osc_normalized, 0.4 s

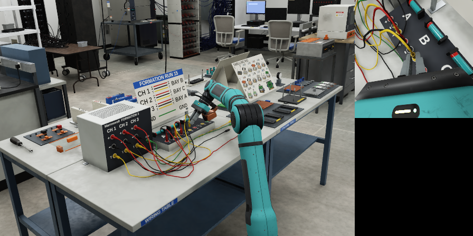R 684 -458 87, 33 58 -75, 87 -49 0, 11. Camera -305 1071 795, 54 -77 -35, -83 -56 -5

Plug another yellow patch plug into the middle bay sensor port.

[-0.001, 0.007, -0.062, 0.000, 0.000, 0.000, 1.00]
